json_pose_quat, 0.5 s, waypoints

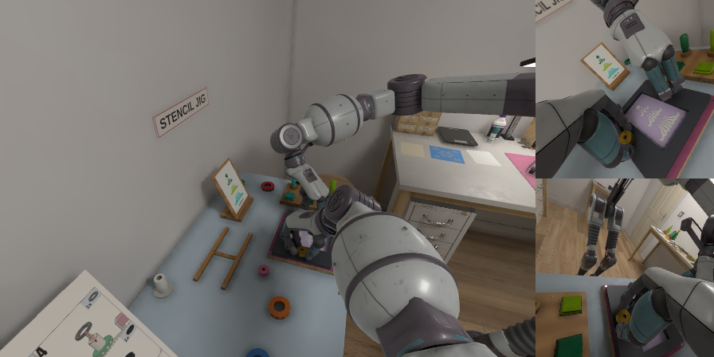R 653 -253 47, -1 -2 -100, -70 72 0, 20, tips 21 37 153, 34 78 154, 9 76 154. L 675 -101 46, -1 1 -100, -85 53 1, 20, tips 22 -37 153, 34 -79 155, 9 -76 154. Base. Camera 693 402 625, 13 -81 -57, -99 -16 1
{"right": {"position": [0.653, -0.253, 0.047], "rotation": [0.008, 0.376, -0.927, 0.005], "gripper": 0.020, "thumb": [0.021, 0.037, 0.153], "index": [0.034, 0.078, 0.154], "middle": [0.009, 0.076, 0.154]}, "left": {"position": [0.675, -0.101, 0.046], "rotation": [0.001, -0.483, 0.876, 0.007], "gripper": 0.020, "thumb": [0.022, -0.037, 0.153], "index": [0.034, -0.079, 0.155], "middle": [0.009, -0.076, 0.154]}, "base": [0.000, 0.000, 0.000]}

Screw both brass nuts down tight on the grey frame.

{"right": {"position": [0.652, -0.254, 0.047], "rotation": [0.004, 0.048, -0.999, 0.000], "gripper": 0.004, "thumb": [0.026, 0.072, 0.140], "index": [0.031, 0.059, 0.148], "middle": [0.008, 0.060, 0.147]}, "left": {"position": [0.674, -0.102, 0.046], "rotation": [-0.004, -0.166, 0.986, 0.002], "gripper": 0.003, "thumb": [0.026, -0.070, 0.139], "index": [0.031, -0.060, 0.148], "middle": [0.008, -0.060, 0.147]}}
